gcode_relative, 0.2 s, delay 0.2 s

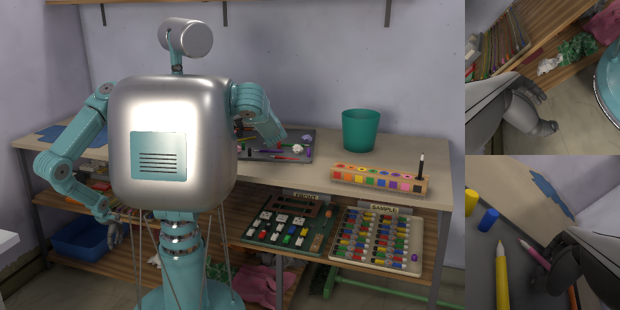R 621 -70 766, 9 11 -99, 20 97 13, 11, tips 17 28 106, 17 65 108, 6 43 74. L 111 323 479, -26 0 -97, -97 0 26, 46, tips 15 -16 124, 21 -77 125, 4 -77 125. Base. Camera -1249 -470 1456, 90 19 -38, 19 -98 -4

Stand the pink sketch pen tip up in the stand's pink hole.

T1 G91 G1 X-1.1 Y-2.5 Z-1.4 A-1.3 B0.2 C0.0 S11.2
